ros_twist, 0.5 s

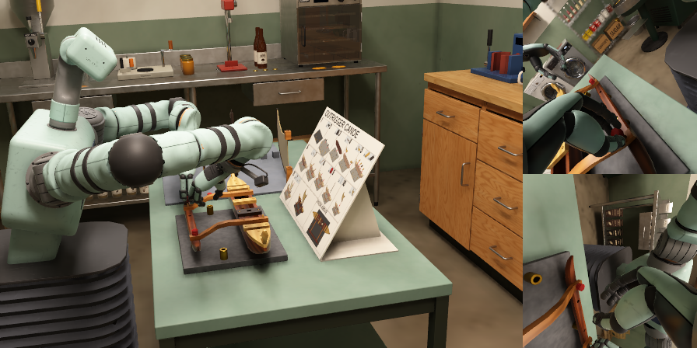R 421 -203 159, 2 64 -77, -98 -12 -13, 20, tips 13 23 105, 20 55 105, 5 56 105. L 381 2 93, -2 5 -100, -1 100 5, 8, tips 13 -27 104, 20 -48 105, 5 -48 105. Base. Camera 329 -1427 626, 16 93 -32, 98 -19 -5

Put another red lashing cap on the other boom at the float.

right_twist: {linear: {x: -0.063, y: 0.033, z: -0.050}, angular: {x: -1.19, y: 0.15, z: -0.25}}
right_gripper: {position: 0.020}
right_thumb: {thumb_x: 0.000, thumb_y: 0.000, thumb_z: 0.000}
right_index: {index_x: 0.000, index_y: 0.000, index_z: 0.000}
right_middle: {middle_x: 0.000, middle_y: 0.000, middle_z: 0.000}
left_twist: {linear: {x: 0.000, y: 0.001, z: 0.000}, angular: {x: 0.00, y: 0.00, z: 0.00}}
left_gripper: {position: 0.000}
left_thumb: {thumb_x: 0.000, thumb_y: 0.000, thumb_z: 0.000}
left_index: {index_x: 0.000, index_y: 0.000, index_z: 0.000}
left_middle: {middle_x: 0.000, middle_y: 0.000, middle_z: 0.000}
cmd_vel: {linear: {x: 0.000, y: 0.000}, angular: {z: 0.000}}
